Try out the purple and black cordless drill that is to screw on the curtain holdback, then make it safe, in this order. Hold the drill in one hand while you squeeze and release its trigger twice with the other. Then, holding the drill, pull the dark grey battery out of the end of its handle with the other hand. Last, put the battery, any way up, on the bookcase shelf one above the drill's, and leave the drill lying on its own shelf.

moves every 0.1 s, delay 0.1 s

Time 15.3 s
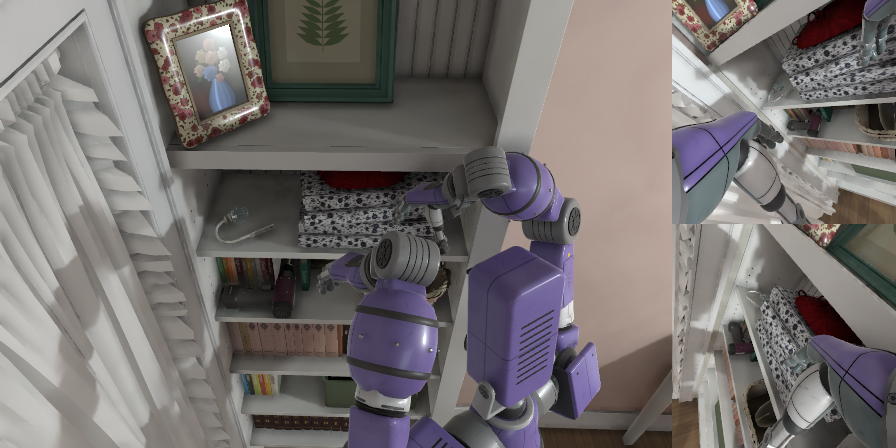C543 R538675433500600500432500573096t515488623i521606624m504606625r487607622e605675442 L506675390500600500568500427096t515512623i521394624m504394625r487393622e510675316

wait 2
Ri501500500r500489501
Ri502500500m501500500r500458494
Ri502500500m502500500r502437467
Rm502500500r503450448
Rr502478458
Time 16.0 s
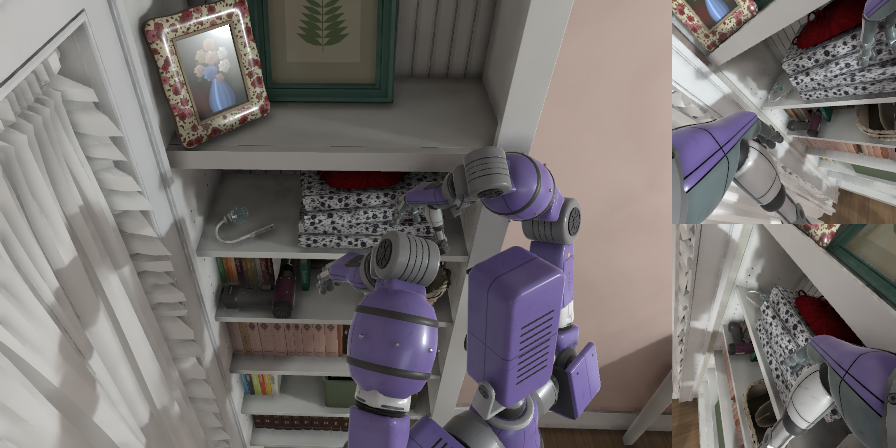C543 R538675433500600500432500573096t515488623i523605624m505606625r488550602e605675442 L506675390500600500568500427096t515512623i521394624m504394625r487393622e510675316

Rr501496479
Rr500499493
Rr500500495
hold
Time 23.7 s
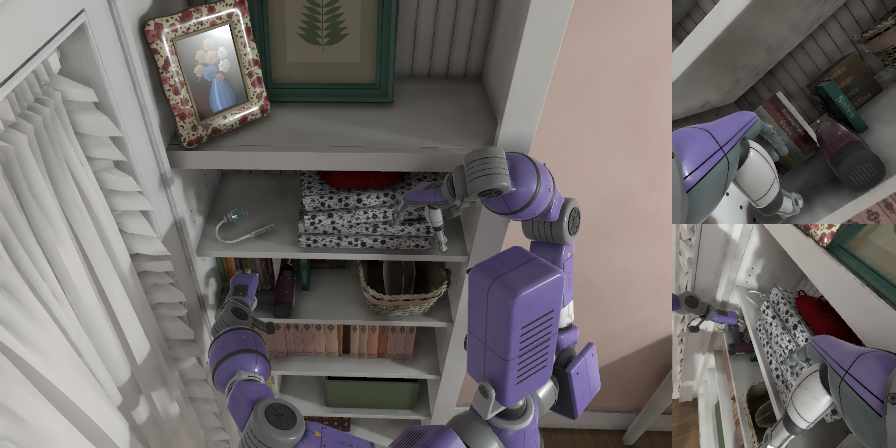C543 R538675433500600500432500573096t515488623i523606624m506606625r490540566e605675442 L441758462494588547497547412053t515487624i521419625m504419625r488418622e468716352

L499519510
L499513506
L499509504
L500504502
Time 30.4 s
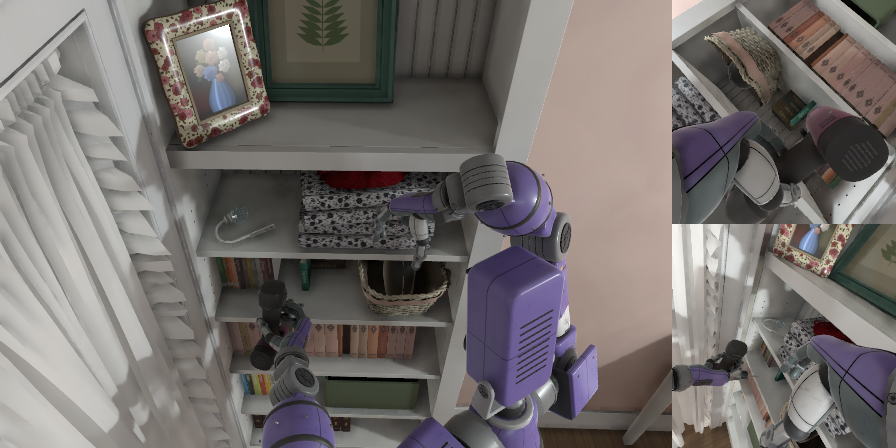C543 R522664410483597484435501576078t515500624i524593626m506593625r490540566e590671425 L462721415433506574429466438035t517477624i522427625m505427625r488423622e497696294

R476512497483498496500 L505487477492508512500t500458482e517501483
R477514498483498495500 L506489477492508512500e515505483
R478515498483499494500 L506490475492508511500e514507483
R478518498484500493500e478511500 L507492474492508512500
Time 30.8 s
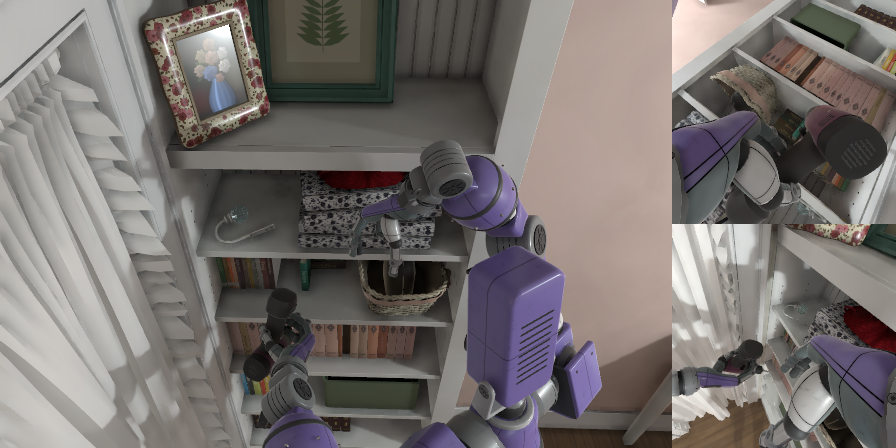C543 R511669408491591459434526571078t515500624i524593626m506593625r490540566e579676426 L465717405442505581430447453035t517477624i522427625m505427625r488423622e504699286

R480518496485500493500e480510499 L508491475493509513500
R483519497486501492500e480509498 L510493476493509512500
R484520497486502490500e479512495 L510493476493508513500
R486520496488502490500e479512495 L511494475494508513500
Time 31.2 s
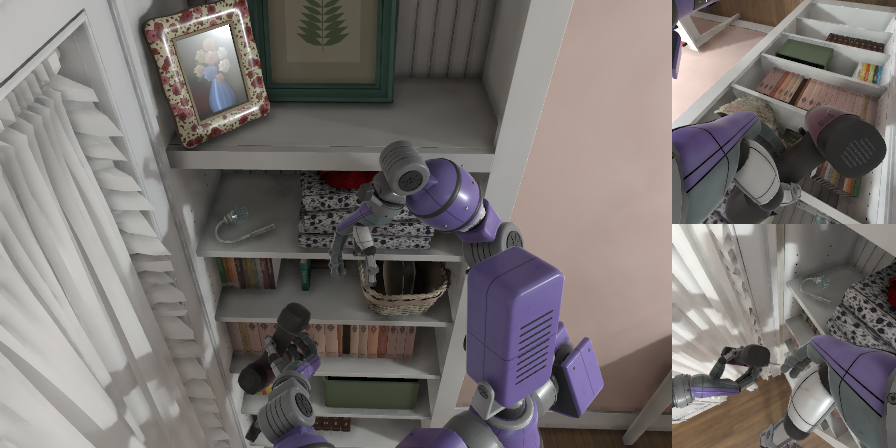C543 R503677405501580440439548563078t515500624i524593626m506593625r490540566e570680424 L470714394453504588435430469035t517477624i522427625m505427625r488423622e509703279

R487523495488502490500 L512497475494509513500
R490520492490503490500 L513494476495509514500
R491521493491504489500 L514496477494509514500t498460482i498529491m500515495r501507499
R493520490492504489500 L516496478495509514500
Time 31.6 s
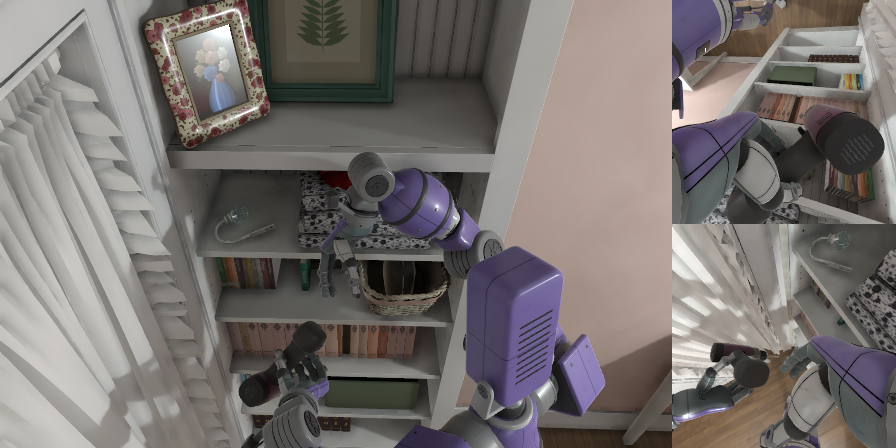C543 R498686402510568427451567555078t515500624i524593626m506593625r490540566e562686425 L476713384465503594447417483035t518476624i522426625m505427625r488423622e514710273

R495519488493504489500 L517497478496509514500
R497517486494503489500 L519497479496508514500t497461483i500531490
R498516483494503490500 L520496480496508514500
R499515481495504491500 L521496481497509515500t495462483m501516494r501507499
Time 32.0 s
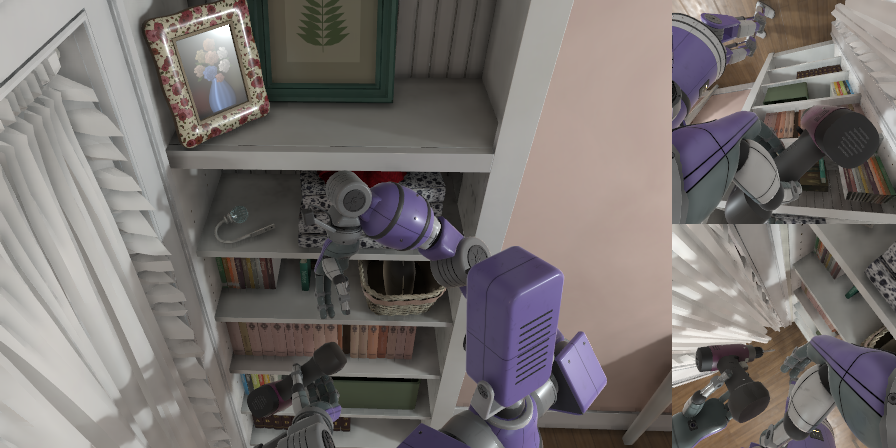C543 R496694397516557420466580550078t515500624i524593626m506593625r490540566e558690425 L484713375477504597464407495034t519475623i519425625m504426625r488424622e519717268

R500513480496504491500e499502499 L523496483497509515500
R501512478497504491500e497501496 L524495484498509515500
R502511476498504491500 L526495485499509515500
R501510475497504492500 L526495486499509514500t498469486i501531490m500515496r500506499
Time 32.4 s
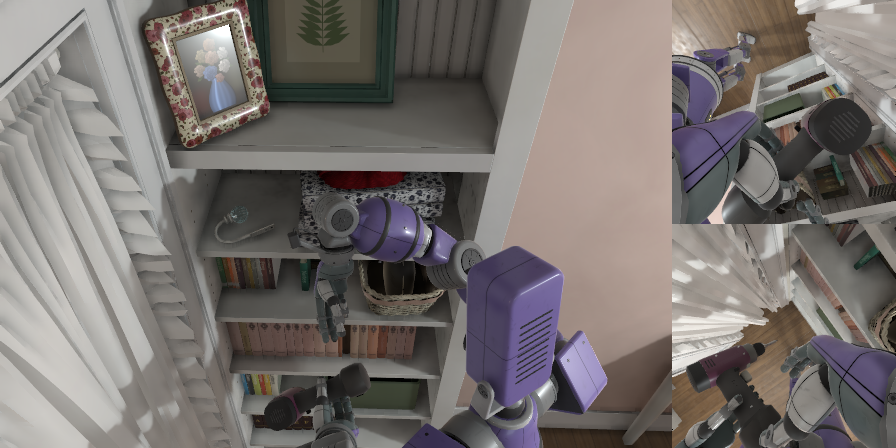C543 R496699387518550415481586547078t515500624i524593626m506593625r490540566e556691424 L495712368491504599484401502013t515460619i519430624m505434622r489429621e524724264

R501509477497504494500 L525495488499508513500t499479491i501530490m500508499r499505499
R501508483498503495500 L524495491499508512500t501484494e507510496
R502505489499502497500 L521495493499507511500i500523492m500503500r500504500
R501502494499501499500 L513496496t501484493i502524492m500503500r500503500
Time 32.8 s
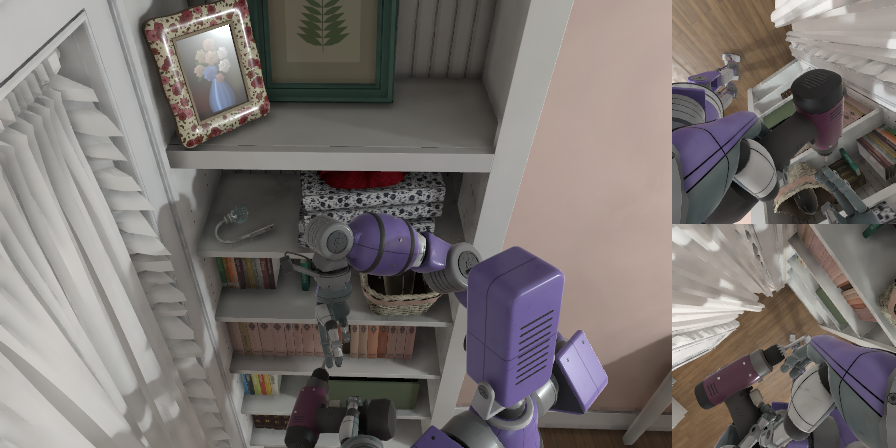C543 R496703378519546413491589545078t515500624i524593626m506593625r490540566e555692424 L506710363502504600502400504000t514453617i517439622m504444621r488434620e527730263

L504498499500501503500t500483492r500503500
R500500500 Li502525490r500503500
hold
Li502526490m500502499r500503500
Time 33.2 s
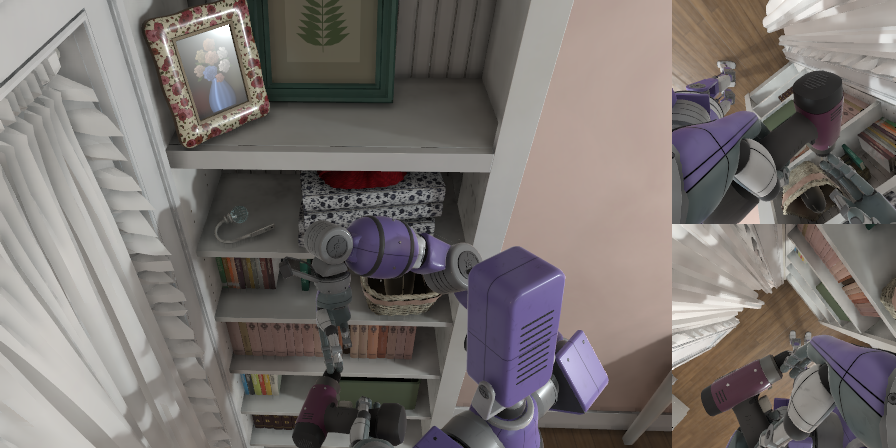C543 R496703377518545412492589544078t515500624i524593626m506593625r490540566e555692424 L508710362504504600506400504000t513454618i518438623m504445621r488438620e527730262

L501498500499500502500
Li502525490r500503499
R501502507500498500500 L499500499499501500500
R501506518501494500500 L497503499498501495500
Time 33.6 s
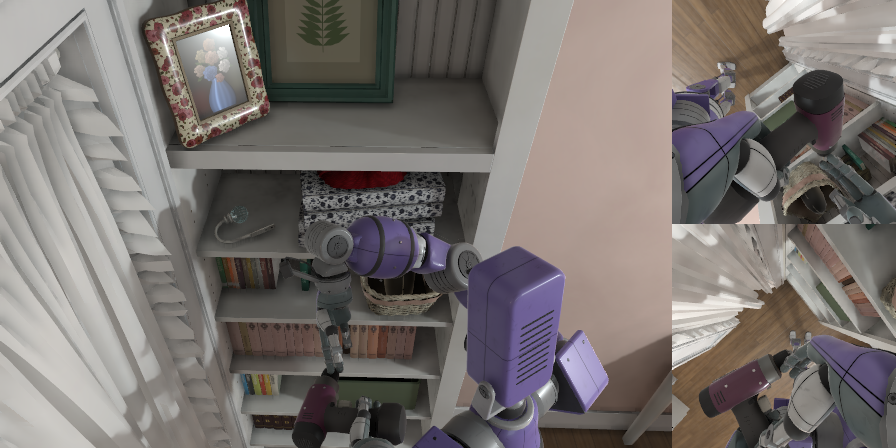C543 R496703377519545413491589544078t515500624i524593626m506593625r490540566e555692425 L508710362504505600506400504000t513454618i519438623m504445621r488441620e526730263

R502510528501490501500 L496506499496501491500
R503513533501487501500e498506509 L494509498494502489500
R505514533501486501500e501500505 L495509498494503489500t500483492r500501500
R505512526501488501500e504493498 L496507499494502491500
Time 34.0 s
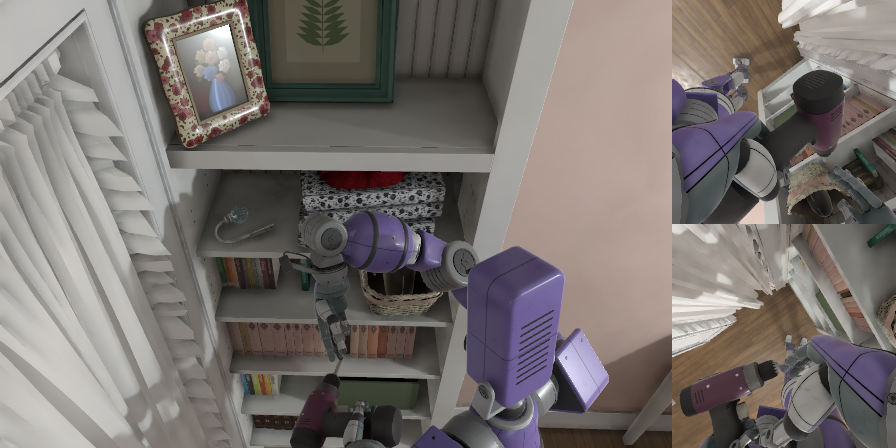C543 R498708390532546417484589543078t515500624i524593626m506593625r490540566e555695428 L506714361508510599491401511000t513454618i519439623m504445621r488442619e524728264

R505511520501489500500e505491490 L497505499494502492500
R505512518501489500500e503491484 L498505499494502491500
R505513517500488501500e502493487 L498506500493502490500
R506514515499487502500e501495493 L498505501491502489500
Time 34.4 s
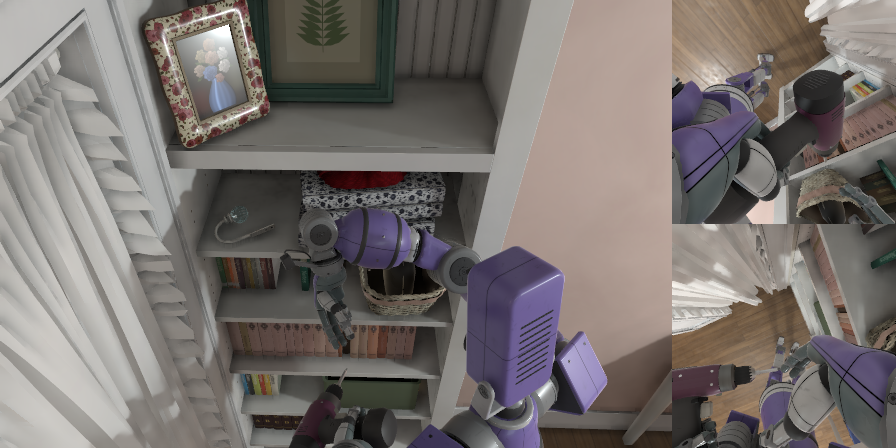C543 R500713399545547424476588540078t515500624i524593626m506593625r490540566e556691423 L504717361513517598476405519000t513454618i519439623m504445621r488443619e520725265

R506518511498486500500e498504504 L499504502490503488500
R506516504498487499500e497506507 L501502502490503489500
R505517498498488499500e498506508 L501502503490502489500
R505515492497488500500e498505507 L502500503490502489500t500484492i501525489r500501500
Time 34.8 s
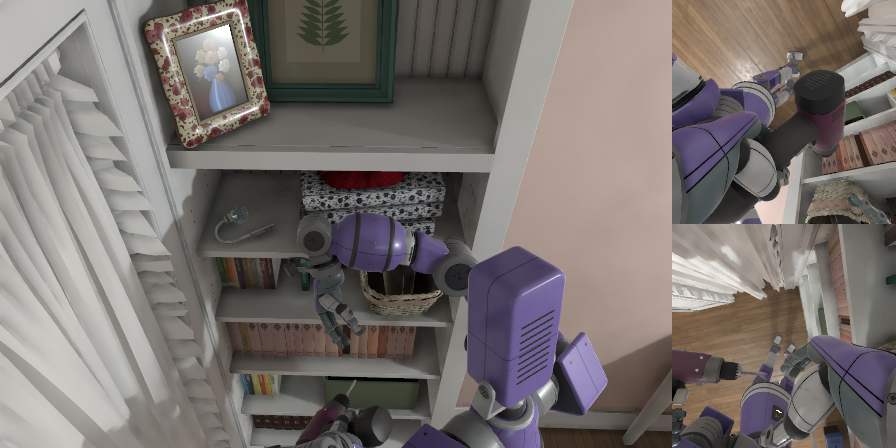C543 R503720403560544433469590531078t515500624i524593626m506593625r490540566e556693425 L504720362521527594460415534000t513454618i519439623m504445621r488443619e514718269

R504517487495489500500e496507508 L504500503489502490500
R502517482494490500500e497510509 L504500503489502490500
R501518476493491500500e493513509 L504499504488503490500
R499518471492492500500e490517508 L504498504488503490500
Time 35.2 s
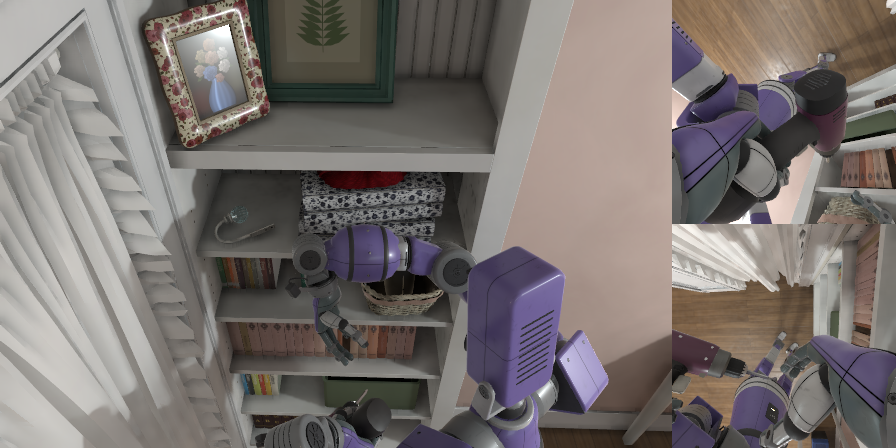C543 R505728397570539440465592519078t515500624i524593626m506593625r490540566e553697429 L506721363529538588447430548000t513454618i520440622m504445621r488444619e509711275

R496518467490493500500e488522506 L504498504487502491500
R492519464488495501500e483526503 L503499503487502491500t501482492i500526490m500504499r500501500
R487519461486497502500e481532500 L503500503487502492500
R484519463486499502500e480535497 L501501502488502493500
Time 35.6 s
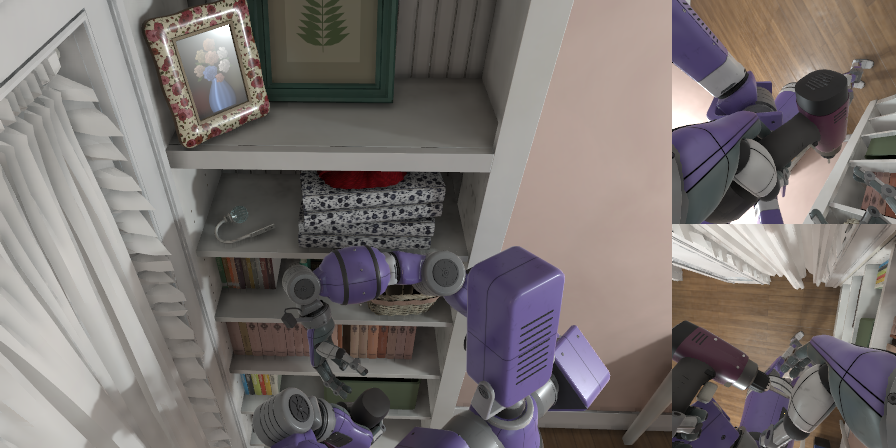C543 R503735382576531442463593501078t515500624i524593626m506593625r490540566e546708430 L508721364539548578440449561000t512455619i520441623m504446621r488444619e505703281

R484515471488500502500 L499501501491501495500
R489510481491501501500 L499501500493501497500
R495504491
R499501498
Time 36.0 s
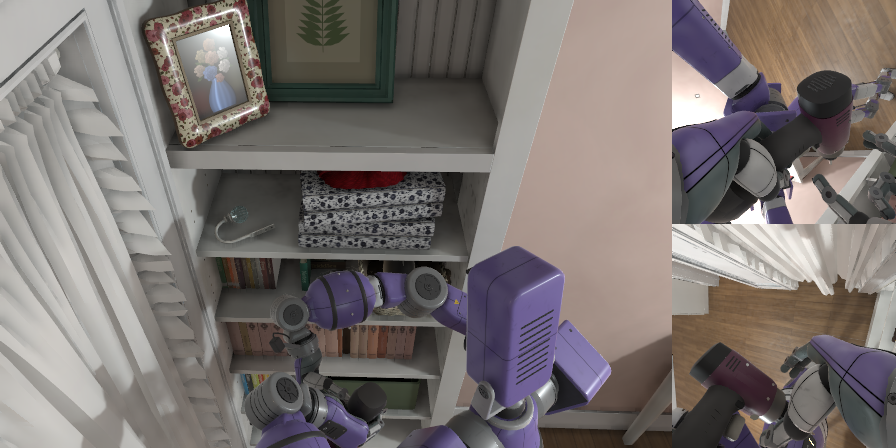C543 R497741370576522438461591486078t515500624i524593626m506593625r490540566e541717427 L508722365544554571438461568000t512456619i520442623m504447622r488445619e504699285

hold
hold
Lt502479491i499525488r500501500
hold
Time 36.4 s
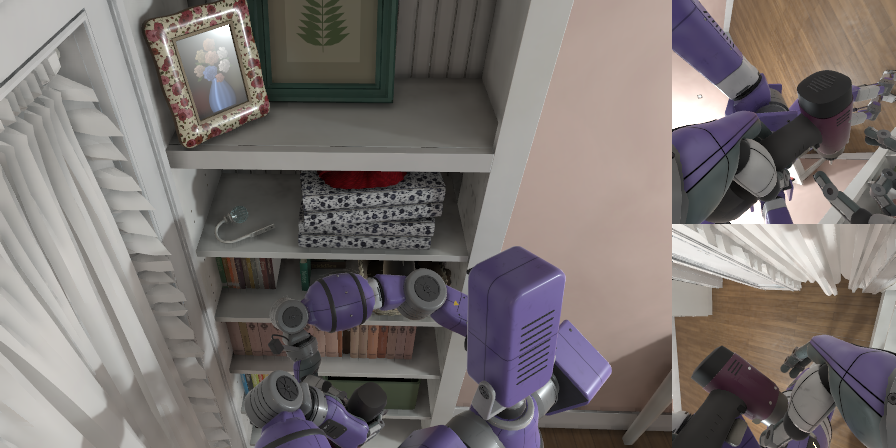C543 R497741370575522438461591486078t515500624i524593626m506593625r490540566e541717428 L508722365544554571438461568000t512456619i521442623m504447622r488445619e504700285

L500499499
hold
Lt503479489r500501500
hold
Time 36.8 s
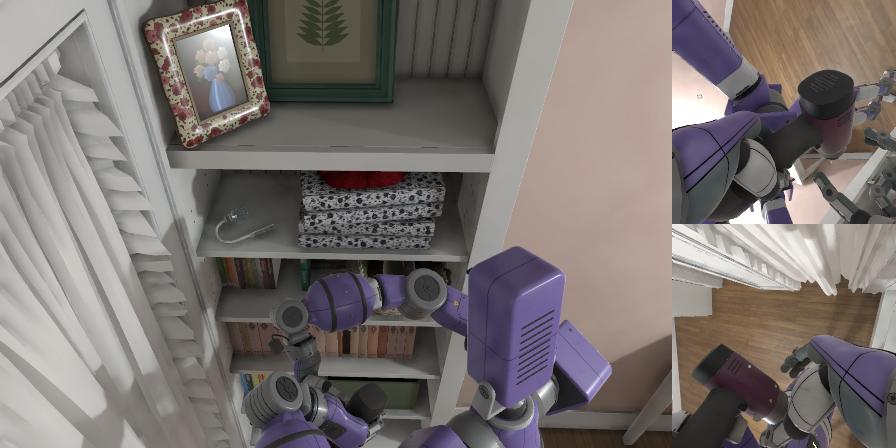C543 R497741370575523438461591486078t515500624i524593626m506593625r490540566e541717428 L508723365544554571438461568000t512456620i521442623m504447622r488446619e503700285

hold
L498497501500500499500t503480491r500501500
L495496503500500498500
L491494505501500497500
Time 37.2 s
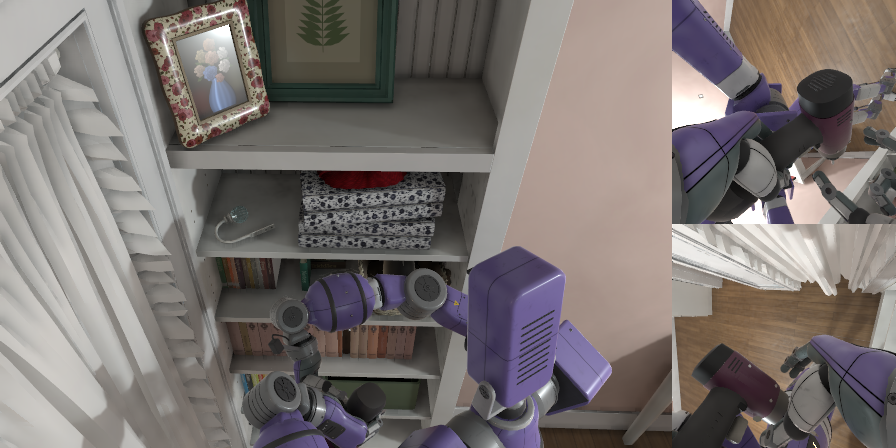C543 R497741370575523438461591486078t515500624i524593626m506593625r490540566e541717428 L507722365546553572437462568000t513456619i521443623m504447622r488447619e502700286

L489493507502499497500
L489494508501499498500
L490495508
L492496507
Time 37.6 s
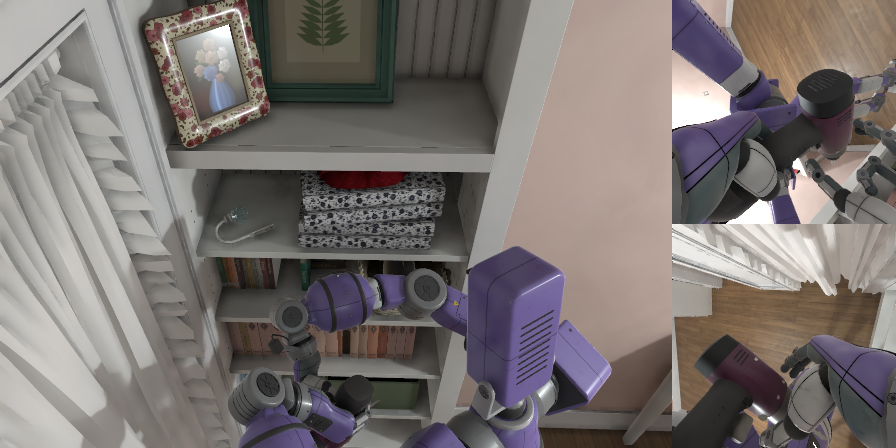C543 R497741370575523438461591486078t515500624i524593626m506593625r490540566e541717428 L502720369547549573435463567000t513456619i521443622m504447622r488447619e499699289

Rt500502500i500499500m500499500 L494496506t504479491i498525488r500501500
Rt500505500m500498500 Lt504477490i498526487m501504498
Rt500514501i500495501m500493500r500500498
Rt500504500i500497500m500496500r500499500 Lt504477489i498526487r500502499
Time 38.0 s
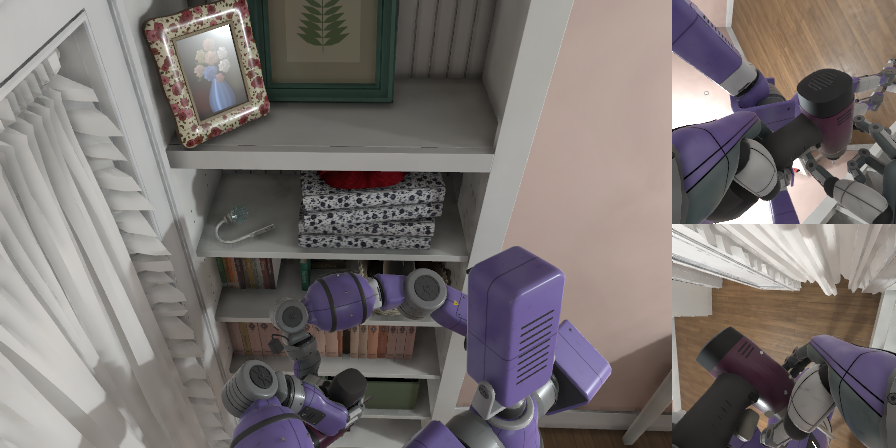C543 R497741371575523438461591486070t515506625i524591626m506591625r490540566e541717428 L500720370547549573435463566000t514456620i521443622m505448621r488448619e498698291

Rt500503500m500495500r500500501
Rt500501499m500495500r500500501
Ri500498500
Rt500503500i500497500m500495500
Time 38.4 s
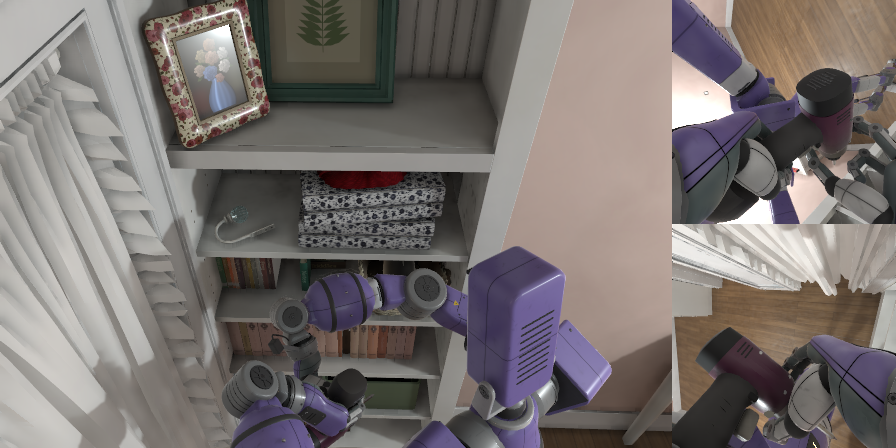C543 R497741371575523438461591486061t515510624i524589626m506584625r490540566e541717428 L500720370547549573435463566000t514456620i521444622m505448621r488449619e498698291

Rt500504500m500495500
Rt500504500i500497499m500495500
Rt500504500i500497500m500495500
Rt500504500i500496500m500495500 Lr501502499
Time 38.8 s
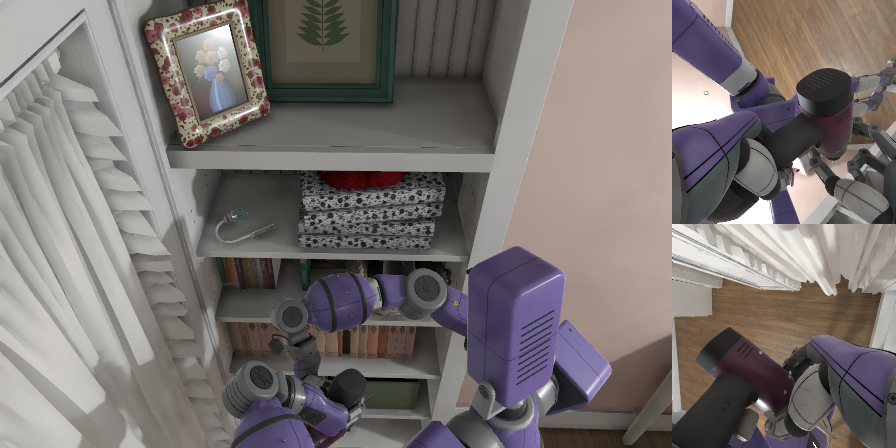C543 R497741370575523438461591486052t515514624i523585625m506578625r490540566e541717428 L500720370547549573435463566000t514456620i521444622m505448621r488449619e498698291

Rt500499500i500495500m500499500
hold
Ri500495500
Rt500507500i500497500m500496499
Rt502526495i499488498m500487496r500500497
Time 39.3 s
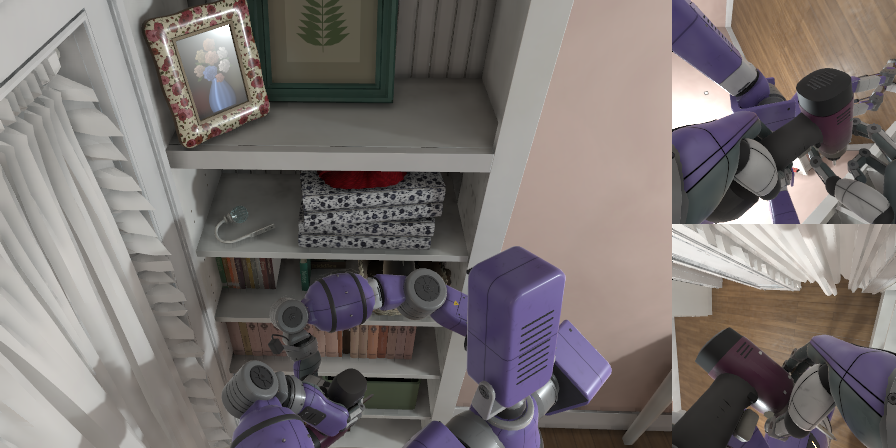C543 R497741371575523438461591486050t515514624i524580626m506577625r490540566e541717428 L500720370547549573435463566000t514456620i521444622m505448621r489450618e498698291

Rt504541487i498480496m500480493
Rt505544484i498477495m499478492r500500497
Rt507544483i498474494m499476492r500500497
Rm499475492
Rr500500497
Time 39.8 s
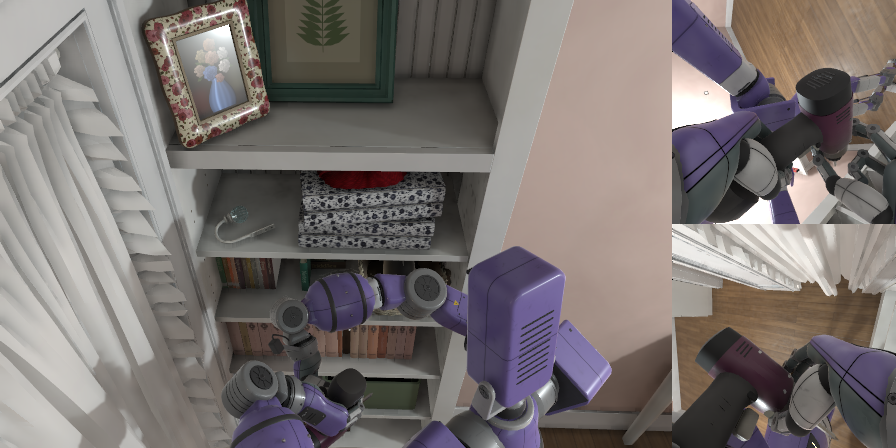C543 R497741370575523438461591486043t513519624i524578625m506575625r490540561e541717428 L500720370547549573435463566000t514456620i521445622m505448621r489450618e498698291

Rr500501497 Lt504478490i498525488r500502499
L500500500500500500500t503483493i499519492m500502499
Rr500501497 Lt501494498i499507498m500501500r500501500
L500500500t499500500i501499500m500499500r500499500
Lt500501500i502498500m500498500r500498501
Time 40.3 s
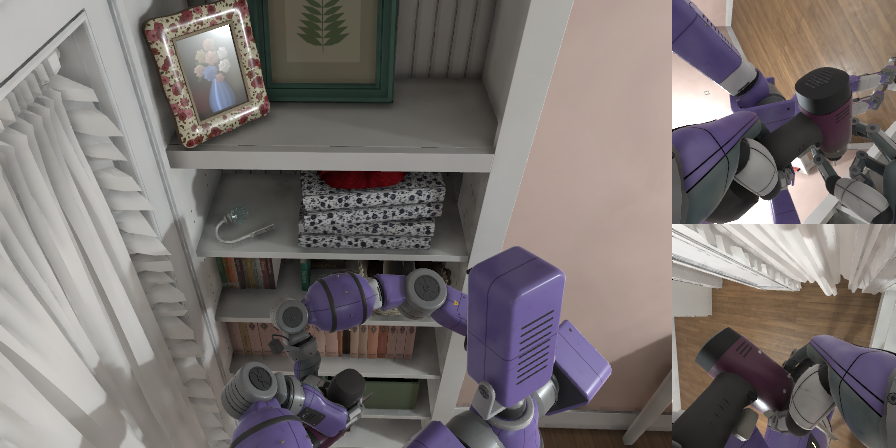C543 R497741370575523438461591486043t513519624i524578625m506575625r490541557e541717428 L500720370547548574435463566000t515457621i520443623m505448622r489450618e498698291

Rt508543483r500501499 Lt499501500i501499500m500498500r500497500
Lt499502499i501499499m500497500r500496500
Lt499507501i501494501m500492501r500491501
Lt499519503i500483502m500484503r500487502
Lt499523503i500481502m499483503r499482503
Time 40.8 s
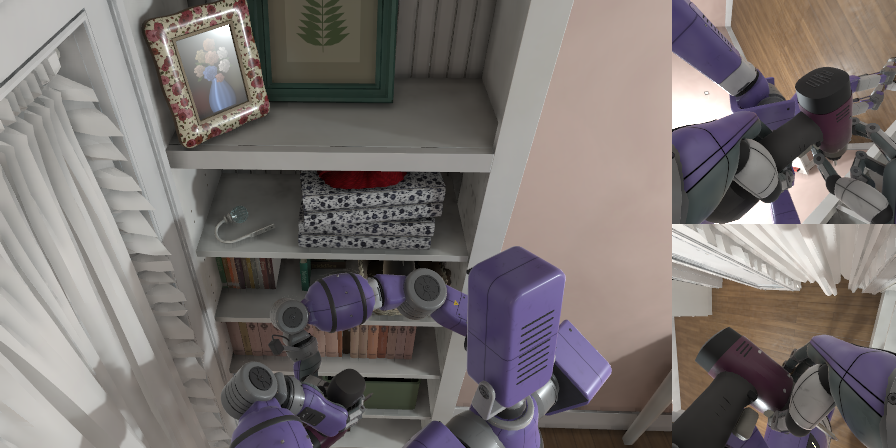C543 R497741370575523438461591486043t514520624i524579625m506576625r490542556e541717428 L500720370547548574435463566008t515463621i522438623m505441622r489443619e498698291

Lt500515502i499489501m499488502
Li500498501m499494501r499490501
Li500502501m500497501
hold
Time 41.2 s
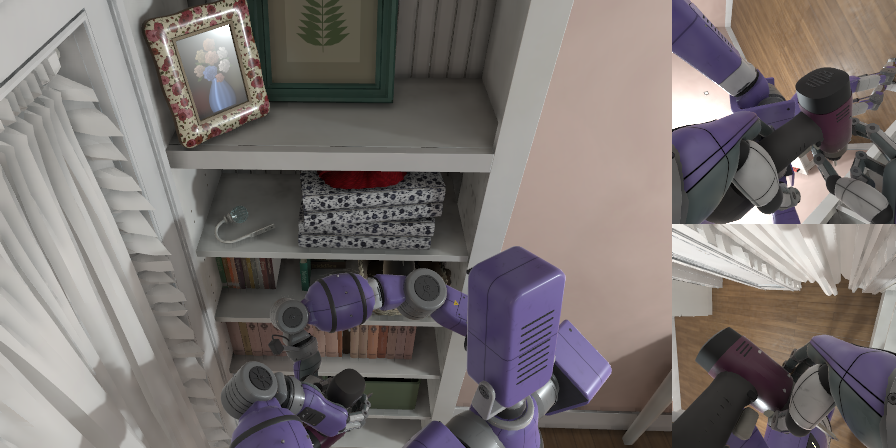C543 R497741371575523438461591486043t514520624i524579625m506576626r490542556e541717428 L500720370547548574435463566041t514481624i521424625m504426625r488426621e498698291

Lm500499500
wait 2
L499499498501497500500t501506501i500495500m500494500r500494500
L497498495504494499500t501509501i500492500m500491500r500491500
Rt509543483m499475490r500501499 L496497492506490499500m500493500
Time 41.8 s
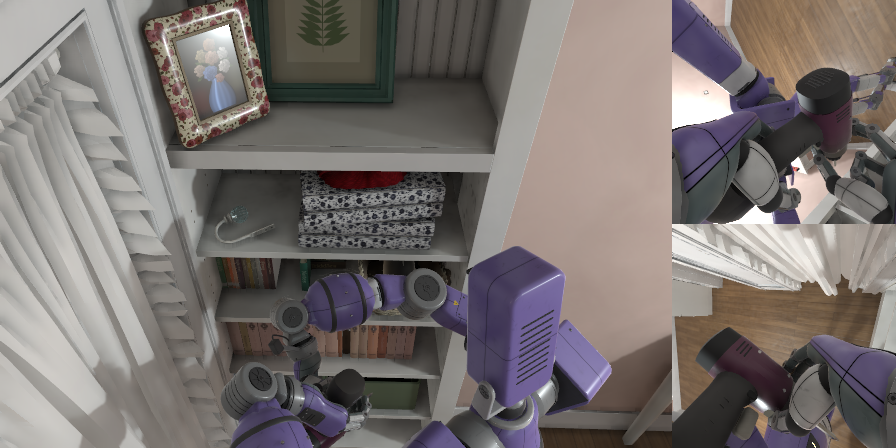C543 R497741371575523438461591486043t514520624i524579625m506576626r490542556e541717428 L500719370545547576433462564047t515484624i521422626m504422625r487422621e498701288

L495497490508486499500t500504500
L496498491508485499500r500499500
L497499492509484498500
Rt504542483i498472493m500477492 L499500493509484498500
